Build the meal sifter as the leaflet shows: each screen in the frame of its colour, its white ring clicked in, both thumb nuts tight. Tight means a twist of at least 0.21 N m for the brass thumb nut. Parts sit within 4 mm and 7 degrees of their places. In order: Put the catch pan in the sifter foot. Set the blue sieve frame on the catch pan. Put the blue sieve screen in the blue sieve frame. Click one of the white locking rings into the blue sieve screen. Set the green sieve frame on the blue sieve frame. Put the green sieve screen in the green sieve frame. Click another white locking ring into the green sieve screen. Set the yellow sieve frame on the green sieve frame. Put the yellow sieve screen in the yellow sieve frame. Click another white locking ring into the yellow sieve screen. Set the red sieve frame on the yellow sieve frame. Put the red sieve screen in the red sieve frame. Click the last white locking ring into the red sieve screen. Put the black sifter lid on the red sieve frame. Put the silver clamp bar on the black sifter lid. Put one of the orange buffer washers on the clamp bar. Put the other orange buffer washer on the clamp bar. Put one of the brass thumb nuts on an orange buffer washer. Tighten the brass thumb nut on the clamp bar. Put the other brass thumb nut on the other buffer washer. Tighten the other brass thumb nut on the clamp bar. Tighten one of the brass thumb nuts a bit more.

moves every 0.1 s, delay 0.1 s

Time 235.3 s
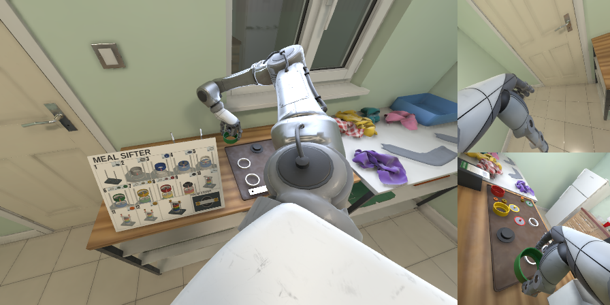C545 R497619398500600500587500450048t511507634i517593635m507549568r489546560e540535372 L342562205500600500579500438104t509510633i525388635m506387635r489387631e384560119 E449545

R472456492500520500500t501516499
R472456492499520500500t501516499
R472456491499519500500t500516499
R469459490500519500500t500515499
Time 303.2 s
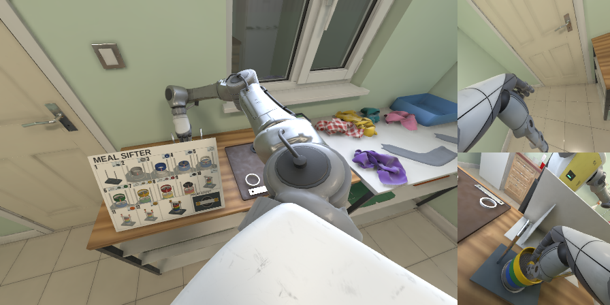C545 R448624384500600500525500403002t516538634i517564635m507549568r489547560e510552373 L342562205500600500579500438104t509510633i525388635m506387635r489387631e384561119 E449545

Rt500499500i500501500
Rt500499500i500501500
Rt500498500i500503500
Ri499503500
Rt499497500
hold
R501498500
R501496500
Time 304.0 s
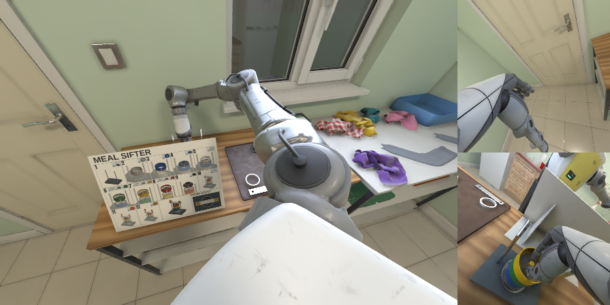C545 R448624384500600500525500403007t516535634i517566635m507548568r489547560e510552373 L342562205500600500579500438104t509510633i525388635m506387635r489387631e384561119 E449545

R501489499m500500502r500499503
R501480499i500499500m500497505r500499505e499487500
R502468499t500497500i500503500m500500506r500499506
R502455500t499493500i500507500m500500504r500499506
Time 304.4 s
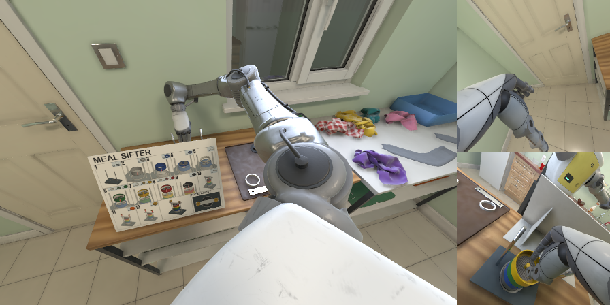C545 R448618384500600500526500403007t516534634i517567635m507547571r489546564e511549373 L342562205500600500579500438104t509510633i525388635m506387635r489387631e384561119 E449545

R504448501t499490500i500510500m499501508r500499505
R509447503500499500500t498489500i499511500r500498504
R518453508500497500500t498489500i499511500r500498503
R530463515500495499500t498489500i499511500m500500502
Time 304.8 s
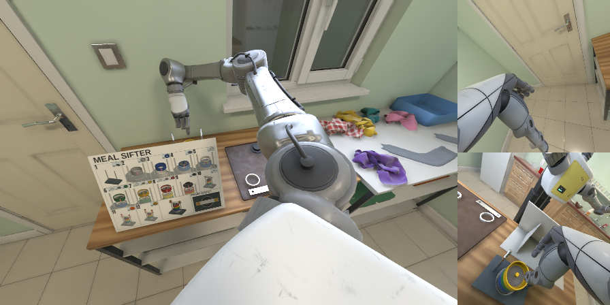C545 R451597386499600500527501404024t514523634i516578635m507547579r489544570e515539373 L342562205500600500579500438104t509510633i525388635m506387635r489387631e384561119 E449545

R541475518499494499500t498489500i500511500
R548489517499494500500t498489500i500511500
R552502511500495500500t498489500i500511500
R553511503500497499500t498490499i500510500
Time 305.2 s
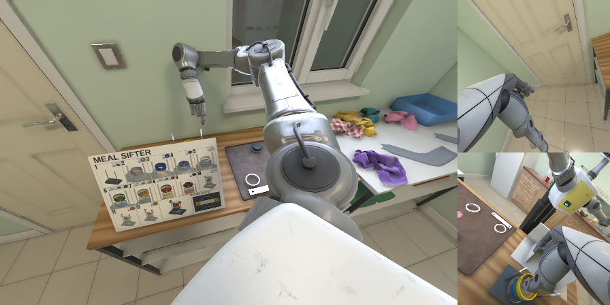C545 R468589393499600500534500406044t512510634i516592635m507547580r489543571e525533373 L342562205500600500579500438104t509510633i525388635m506387635r489387631e384561119 E449545

R552516496500498499500
R550520490
R548522487
R548523486
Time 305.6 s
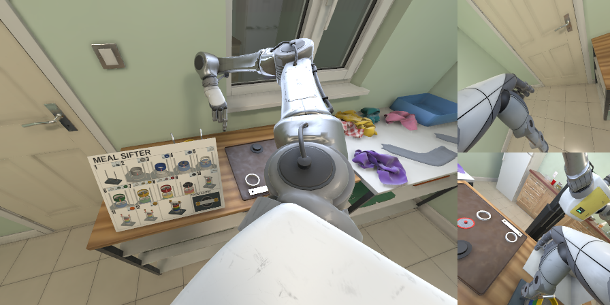C545 R489596391500600501537501407056t511502633i516600635m507547580r489543571e544532371 L342562205500600500579500438104t509510633i525388635m506387635r489387631e384561119 E449545

R548523486
R548522486
R547522487
R547522486
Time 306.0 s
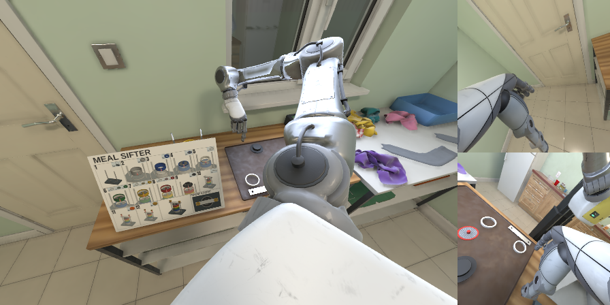C545 R509606385500600501537501407056t511502633i516600635m507547580r489543571e561530365 L342562206500600500579500438104t509510633i525388635m506387635r489387631e384561119 E449545

R548522486
R548522486
R547522486
R547522486
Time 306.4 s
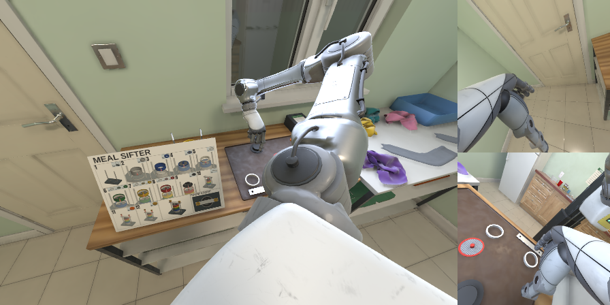C545 R529616380500600500537500407056t511502633i516600635m507547580r489543571e574527359 L341562206500600500579500438104t509510633i525388635m506387635r489387631e384561119 E449545

R547522486
R548522486
R548522486
R547522486
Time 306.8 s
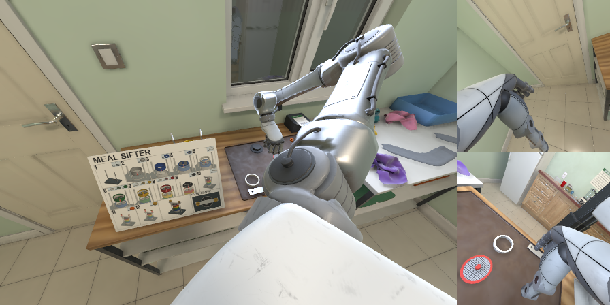C545 R549627374500600500537500407056t511502633i516601635m507547580r489543571e582524352 L341562206500600500579500438104t509510633i525388635m506387635r489387631e384561119 E449545

R545521487
R540518488
R532514490
R524511492
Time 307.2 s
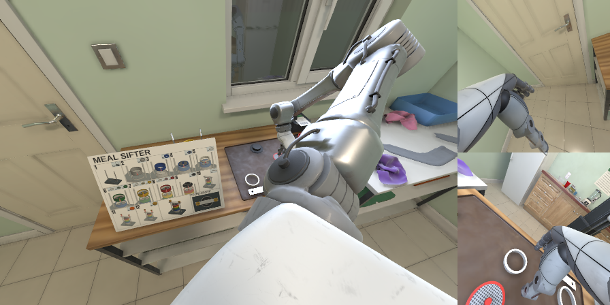C545 R567635369500600500537500407056t511502633i516601635m507547580r489543571e585522348 L341562206500600500579500438104t509510633i525388635m506387635r489387631e383560119 E449545

R516507495
R509503497
R505501498
hold
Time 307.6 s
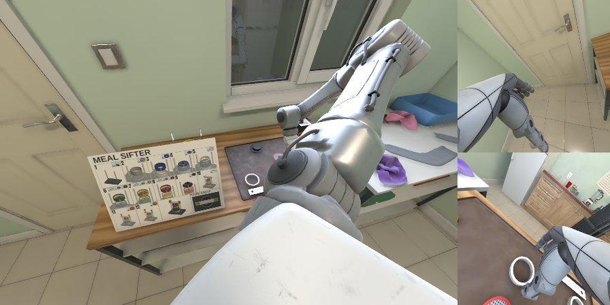C545 R573638368500600500537500407056t511502633i516601635m507547580r489543571e586521348 L341562206500600500579500438104t509510633i525388635m506387635r489387631e383560119 E449545

hold
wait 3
R499499499
hold
hold
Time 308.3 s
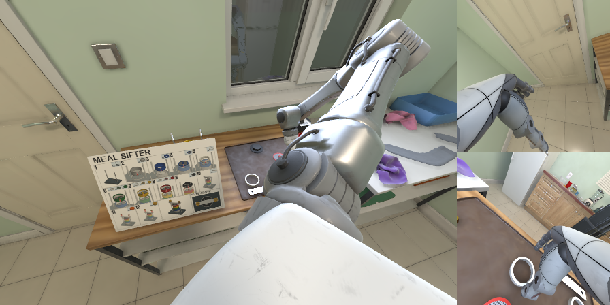C545 R573638368500600500537500407056t511502633i516601635m507547580r489543571e586521348 L341562206500600500579500438104t509510633i525388635m506387635r489387631e383560119 E449545

hold
R500511499
R499522499
R499524499
R500519500
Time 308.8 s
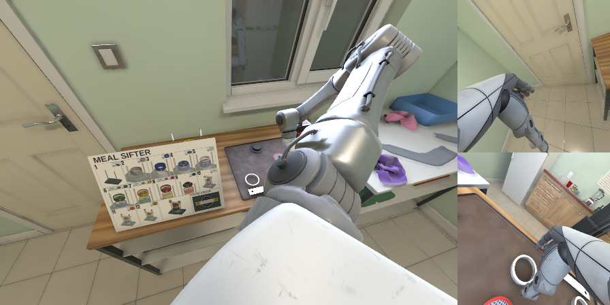C545 R573643368500600500537500407056t511502633i516601635m507547580r489543571e585524350 L341562206500600500579500438104t509510633i525388635m506387635r489387631e383560119 E449545

R501512499
R501506499
hold
hold
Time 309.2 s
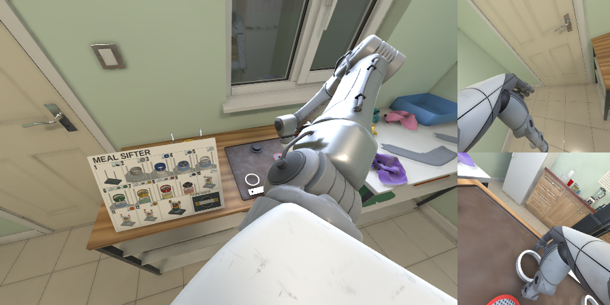C545 R573649368500600500537500407056t511502633i516601635m507547580r489543571e583528352 L341562206500600500579500438104t509510633i525388635m506387635r489387631e383560119 E449545

Rt500503500i500499500
Rt501506501i500495500
Rt501507501
Rt501506500i500495500
Ri500495500
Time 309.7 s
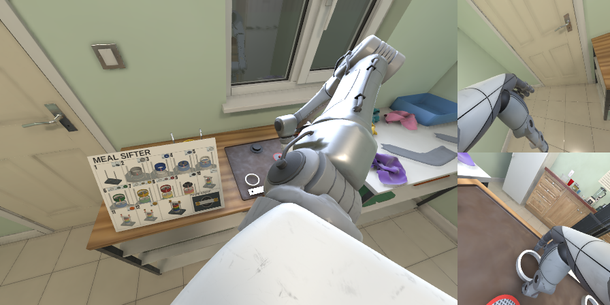C545 R573649368500600500537500407049t511507634i516597635m507547580r489543571e583528353 L341562206500600500579500438104t509510633i525388635m506387635r489387631e383560119 E449545

Rt500503500i500495500
Rt500504500i500495500
Ri500495500
Rt500501500i501497500
Rt500506500i501493500m500500498r500501498
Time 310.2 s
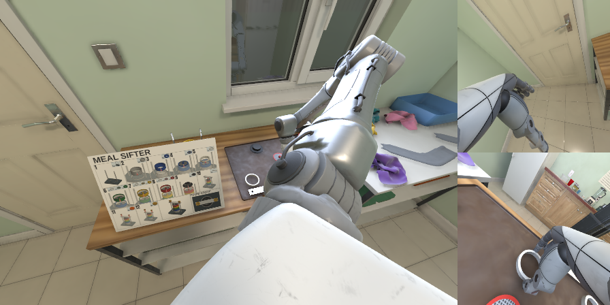C545 R573649368500600500537500407043t512511634i516591635m507547580r489543571e583528353 L341562206500600500579500438104t509510633i525388635m506387635r489387631e383560119 E449545

Rt500512499i501488499m500500496r500500497
Rt501513499i501488499r500500497
Rt501514499i501487499m500500497r500500497
R500496499t501514499m500500497r500500497
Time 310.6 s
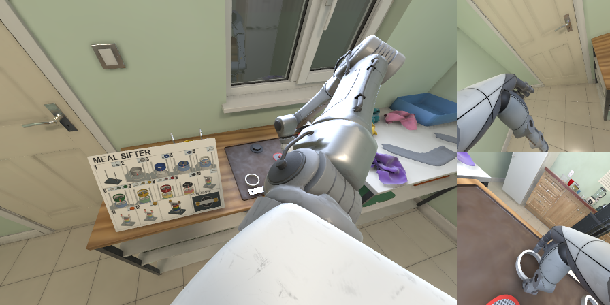C545 R573649368500600500537500407041t512511634i517590635m507547577r489543568e583528353 L341562206500600500579500438104t509510633i525388635m506387635r489387631e383560119 E449545

R500492499t500513499m500500497r500500497
R500484499t500513499m500500497r500500497
R501478499t501513499m500500497r500501497
R501478499t501513499m500500497r500501497
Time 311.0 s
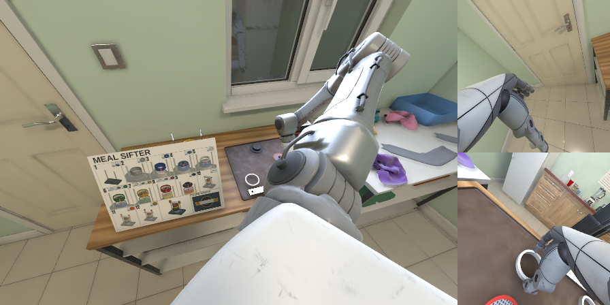C545 R573646368500600500537500407041t512511634i517590635m507547573r489544565e584526351 L341562206500600500579500438104t509510633i525388635m506387635r489387631e383560119 E449545

R500482499t501513499m500500497
R500489500t501513499m500500497r500501498
Rt501513499m500501498
R500499499
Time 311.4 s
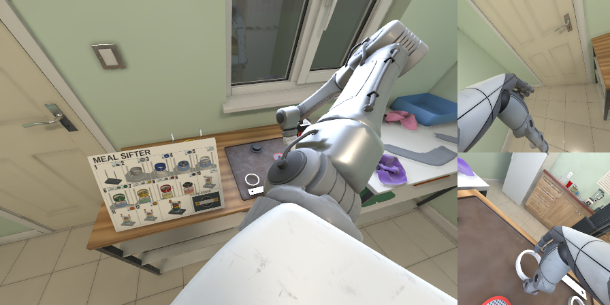C545 R573639368500600500537500407041t512511634i517590635m507547569r489545562e586521348 L341562206500600500579500438104t509510633i525388635m506387635r489387631e383560119 E449545

R500499499t501513499i500487499m500501499r500502499
hold
R501499499
hold
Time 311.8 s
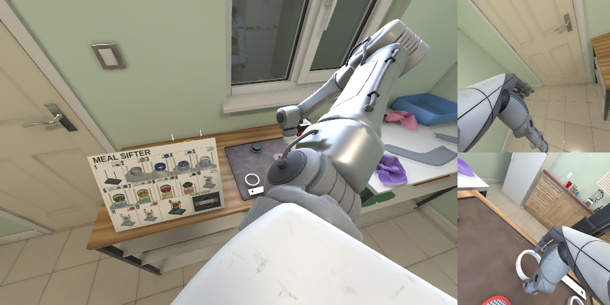C545 R573638368500600500537500407042t512511634i516590635m507549568r489547560e586521348 L341562206500600500579500438104t509510633i525388635m506387635r489387631e383560119 E449545

hold
R488493502
R475486506
R463480510
R456477512
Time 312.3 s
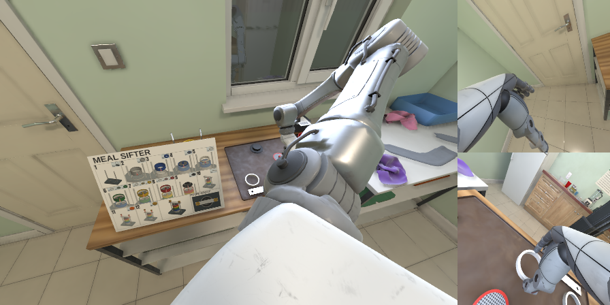C545 R568636369500600500537500407042t512511634i516590635m507549568r489547560e585521348 L341562206500600500579500438104t509510633i525388635m506387635r489387631e383560119 E449545

R452476512
R451476513
R452476513
R452475513
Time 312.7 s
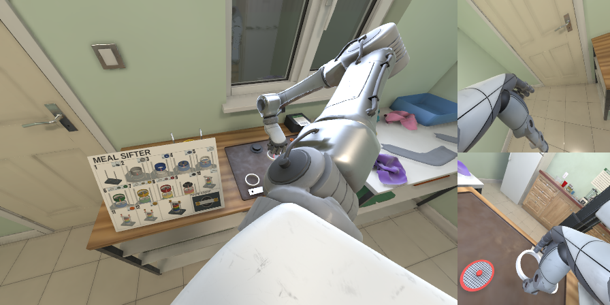C545 R548626374500600500537500407042t512511634i516590635m507549568r489547560e582524352 L341562206500600500579500438104t509510633i525388635m506387635r489387631e384560119 E449545

R451475513t501513499
R451475513t501513499
R451475513t501513499e474510518
R452475513t501513499e469508519
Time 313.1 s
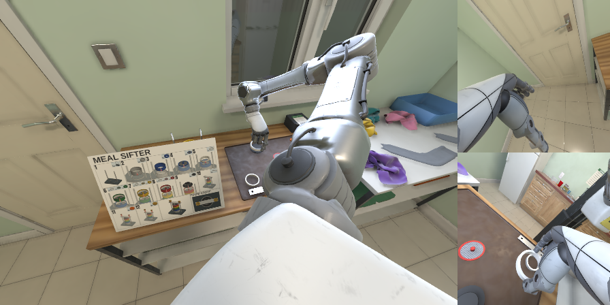C545 R527616380500600500537500407042t512511634i516590635m507549568r489547560e574529358 L341562206500600500579500438104t509510633i525388635m506387635r489387631e384560119 E449545

R452475513t501513499
R452475512t501513499
R452475512t501513499
R452475512t501513499
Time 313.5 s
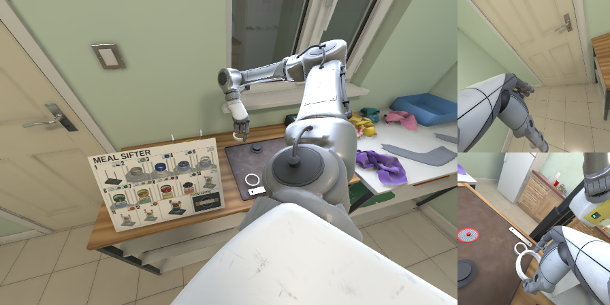C545 R507605386500600500537500407042t512511634i516590635m507549568r489547560e561532366 L341562206500600500579500438104t509510633i525388635m506387635r489387631e384561119 E449545

R452476512t501513499
R452476512t501513499
R451477510t501513499
R449480506501501500500t501513499e450500506
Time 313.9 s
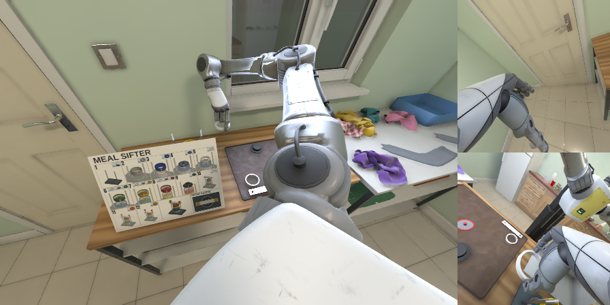C545 R486595391500600499537499407042t512511634i516590635m507549568r489547560e544535371 L342562206500600500579500438104t509510633i525388635m506387635r489387631e384561119 E449545

R448486498501503500500t501513499e450495503
R447492491501505500500t501513499e452497501
R451503484501506500500t500513499
R456516480501506501500t500513499
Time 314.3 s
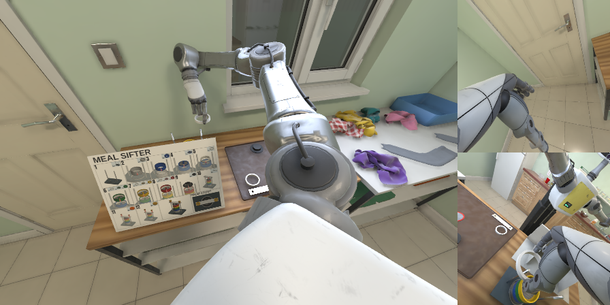C545 R464588391501600499533499406042t512511634i516590635m507549568r489547560e524534373 L342562205500600500579500438104t509510633i525388635m506387635r489387631e384560119 E449545

R467532483500505501500t500513499
R479544489500504501500t500513499
R491547494t500513499
R499543497t500513499
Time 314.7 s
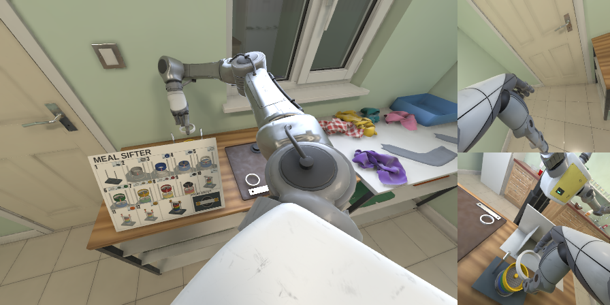C545 R449600385501600500526499403042t512511634i516590635m507549568r489547560e513541373 L342562205500600500579500438104t509510633i525388635m506387635r489387631e384561119 E449545

R502533499t500513499
R502524499t500513499
R501513499t500513499
R501507499t500513499
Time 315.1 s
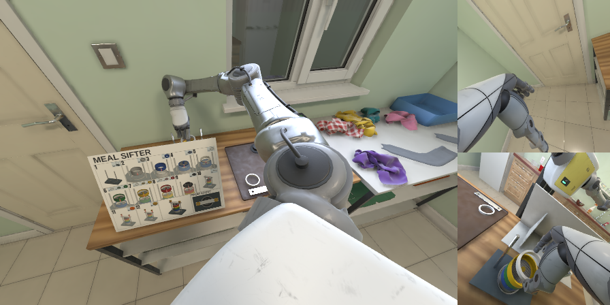C545 R448615384500600500525500403042t512511634i516590635m507549568r489547560e512548373 L342562205500600500579500438104t509510633i525388635m506387635r489387631e384561119 E449545

Rt500513499
Rt500513499
Rt500513499
Rt500513499
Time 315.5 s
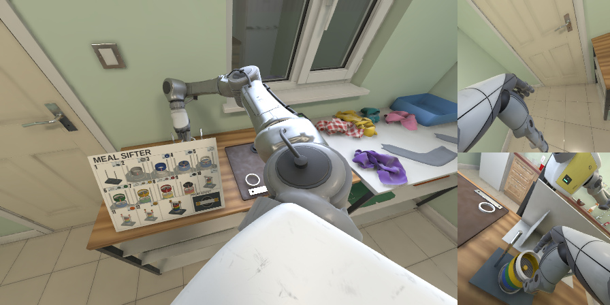C545 R448617384500600500525500403042t512511634i516590635m507549568r489547560e512549373 L342562205500600500579500438104t509510633i525388635m506387635r489387631e384561119 E449545

Rt500513499
Rt500513499
R502499500t500513499
Rt500513499
Rt500513499
Rt500513499
Rt500513499
Rt500513499
Rt500513499
Rt500513499
Rt500513499
Rt500513499
Rt500513499
R501500499t500513499
R501503499t500513499
